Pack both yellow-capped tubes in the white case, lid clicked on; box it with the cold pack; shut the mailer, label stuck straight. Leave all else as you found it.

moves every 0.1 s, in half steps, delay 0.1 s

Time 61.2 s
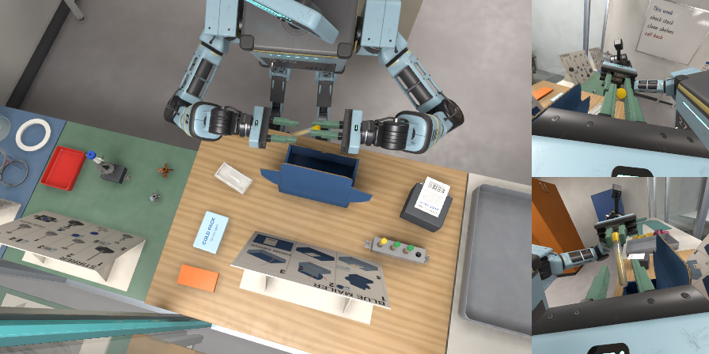C570 R508760373599509486486500401040e408805418 L517751374401504515515500599015e623794401

hold
R500500500
R500500500500500500460
R500500500
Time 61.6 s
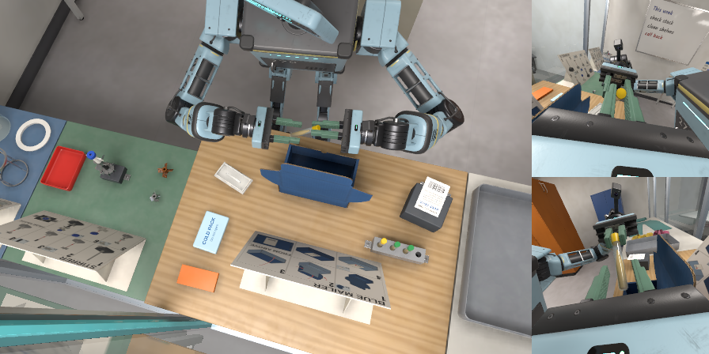C570 R510760373599509486486500401040e409805417 L517751374401504515515500599015e623794401

hold
hold
hold
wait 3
L500500500501500502523
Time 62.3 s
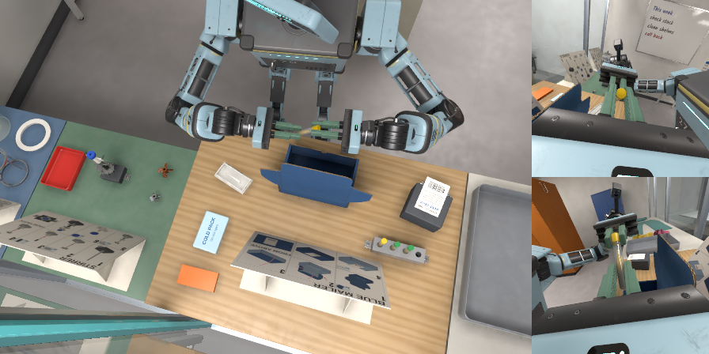C570 R510760373599509486486500401014e409805417 L517751374401504515515500599015e623794401

hold
hold
hold
L513500497500500500496
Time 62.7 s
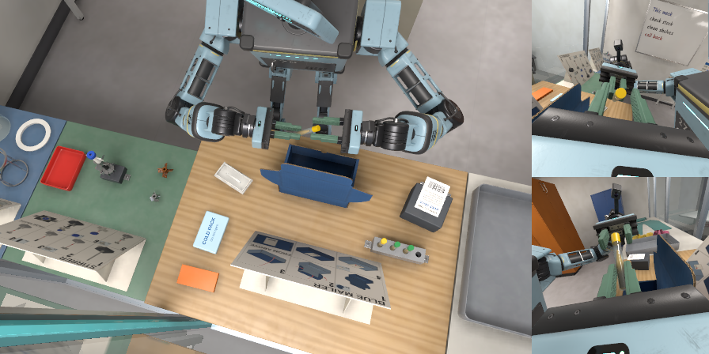C570 R510760373599509486486500401014e409805417 L517751374401503515515500599038e623794401

L539498494
R492502499501498507500 L569506480504490492500
R476504499502496522500 L586520460508476481500
R460508499504496536500 L590532439510466471500
